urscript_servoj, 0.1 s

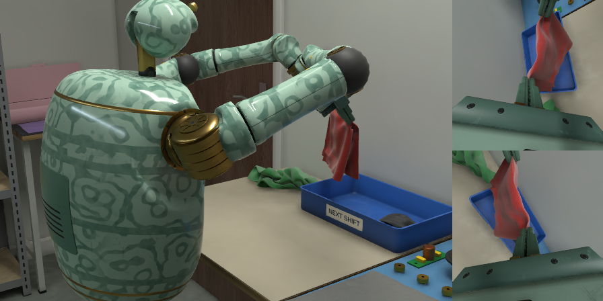R joints 124 19 -107 90 -126 76 -16, 631 -45 1109, 65 8 -76, 74 -31 60, 2. L joints 106 26 -84 64 -96 71 -104, 689 88 1115, 40 -54 -74, -72 32 -62, 2. Torso joints 294. Base. Camera -488 -1200 1491, 52 81 -28, 84 -54 -2
servoj([2.1654, 0.3248, -1.8663, 1.5748, -2.1997, 1.3186, -0.2868]) # right
rq_move(251) # right
servoj([1.8575, 0.4577, -1.4695, 1.1208, -1.6734, 1.2401, -1.8084]) # left
rq_move(250) # left
set_torso([0.294])
set_base([0.000, 0.000, 0.0000])

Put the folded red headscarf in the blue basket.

servoj([2.0201, 0.3235, -1.8239, 1.3225, -2.1326, 1.0403, -0.6076]) # right
rq_move(255) # right
servoj([1.8217, 0.4190, -1.4942, 1.0911, -1.8271, 1.0420, -1.5162]) # left
rq_move(255) # left
set_base([0.000, 0.000, -0.0001])
